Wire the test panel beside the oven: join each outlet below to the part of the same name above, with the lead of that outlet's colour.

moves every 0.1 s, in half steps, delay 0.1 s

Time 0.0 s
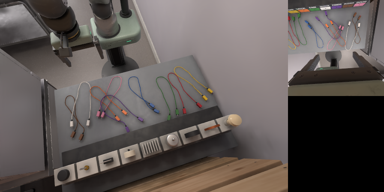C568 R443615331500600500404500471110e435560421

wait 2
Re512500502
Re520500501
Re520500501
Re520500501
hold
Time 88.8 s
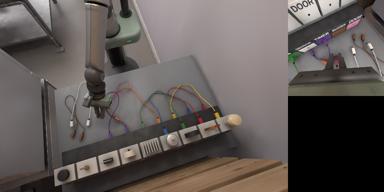C568 R444676291495585448400500510013e457576396

R538486412500464500500
R538490412498464500500
R533492418498470498500
R532496428498478498500
R524500441498486500500
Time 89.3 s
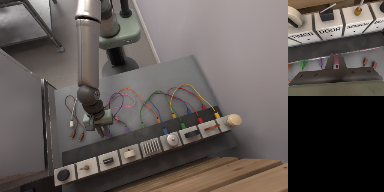C568 R453671270510585449402500480013e449586381

R518502456
R507502477500498500500
R501500492
hold
hold
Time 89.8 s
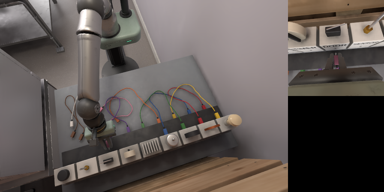C568 R458671258515585450404500471013e449595374

hold
hold
hold
hold
hold
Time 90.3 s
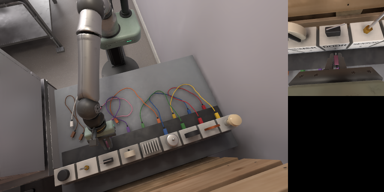C568 R458671258515585450404500471013e449595374

hold
hold
hold
hold
R503498492498500500500
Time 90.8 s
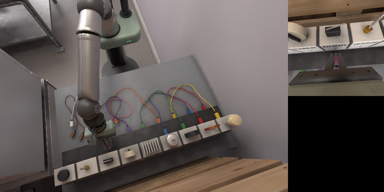C568 R458671258515585450404500471013e449595374

R506498483496500499500
R506498483
R504500486
R503500490
R503500492
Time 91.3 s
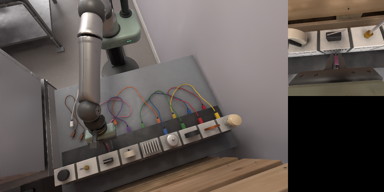C568 R459671254516584448404500471013e449597372

R503498492
R503500490
hold
hold
R503500496
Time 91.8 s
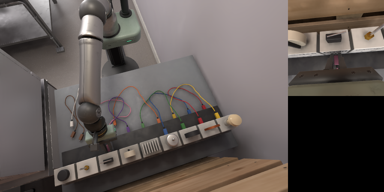C568 R460671254515585449404500471013e449599371

R500500502
R499500504
hold
hold
hold
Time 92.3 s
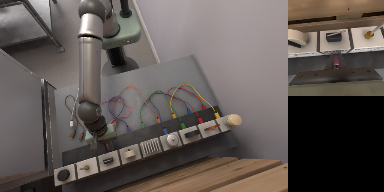C568 R460671254516584448404500471013e449598372

R500498500500500500510
R500498500500500500507
hold
hold
R497500508
R493500519
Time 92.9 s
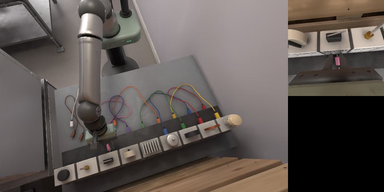C568 R460671254516584448404500471020e449598372

R493500521
hold
R502502498
hold
R500500500
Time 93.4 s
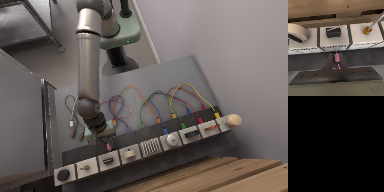C568 R459671257516584448404500471020e449594374

hold
R500500500500500500480
hold
hold
hold
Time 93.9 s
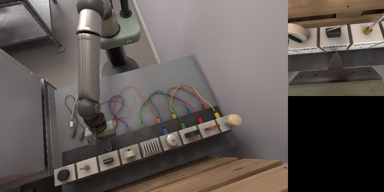C568 R459671257516584448404500471000e449595374

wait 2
R504500484
R508500471
R510500471
R507498481
R507498479
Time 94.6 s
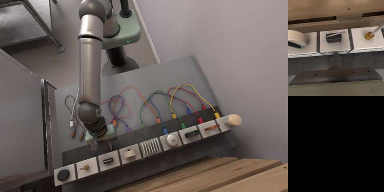C568 R460671254515585449404500471000e449599371

R507498477
R507498475
R507498477
R506498483
R504498486
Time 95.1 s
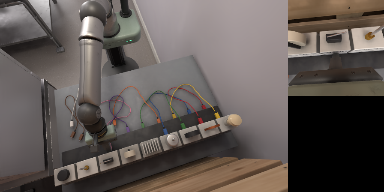C568 R460671254515586451404500471000e449600370

R504498488
hold
hold
R506498485
R507498481
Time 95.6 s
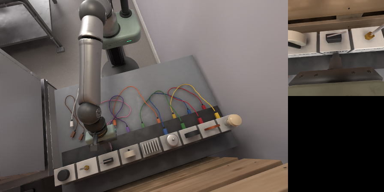C568 R460671254515585450404500471000e449599371

R507498477
R510498471
R510498469
R511498467
hold
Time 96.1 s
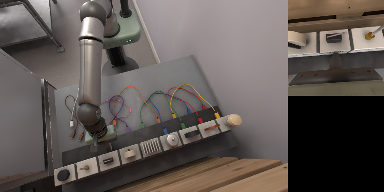C568 R460671254515586452404500471000e449601370

R510498469
R507498477
R504498486
hold
R504498486
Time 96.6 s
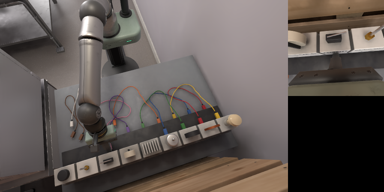C568 R460671254515586450404500471000e449600370

hold
hold
R506498485
R507498481
R510498473
R513498465
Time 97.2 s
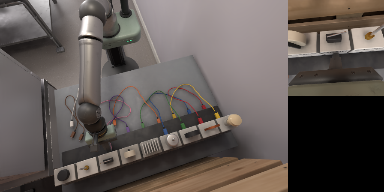C568 R460671254515585450404500471000e449600370

R513498461
hold
R514500459
R513500463
R510500473
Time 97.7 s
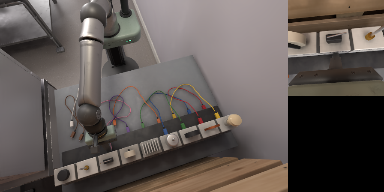C568 R460671254515587453404500471000e450602369

R504500484
R504500488
hold
hold
R506498483
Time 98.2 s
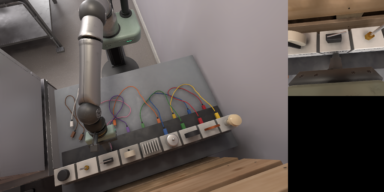C568 R460671254515585450404500471000e449599370

R507498479
R510498469
R514498457
R516498454
R501508494500500500510
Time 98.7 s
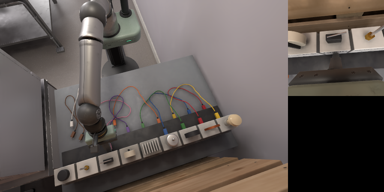C568 R460671254515586452404500471000e449602369

R501508492500500500505
hold
hold
hold
R504506501495498489528
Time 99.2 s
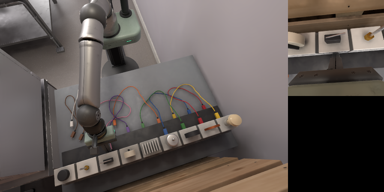C568 R459671254514588454404500471000e449602369

R501506510495494481500
R495502520497494479500
R493492521497494479500
R491496519495492475500
R490498513496492473500
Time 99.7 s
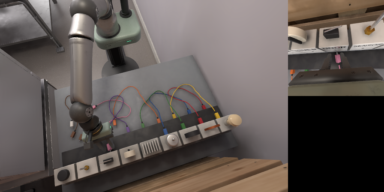C568 R459671257529583452407513467028e441596372

R489494509496492471500
R491494509496492471500
R489496509496492471500
R491496507496492471500
R491496505496494473500
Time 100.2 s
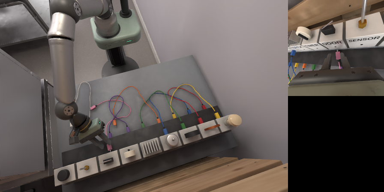C568 R456670260553570451416535459028e423596372

R491496505497496479500
R495498503497496490500
hold
hold
hold
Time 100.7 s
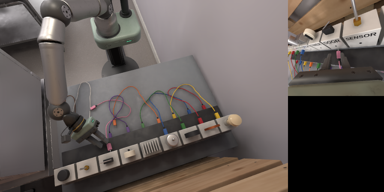C568 R454670261564560452424546455028e415599372

hold
hold
R500502502
hold
R500500500
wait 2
R505508497501502506496
R509516493502504512500
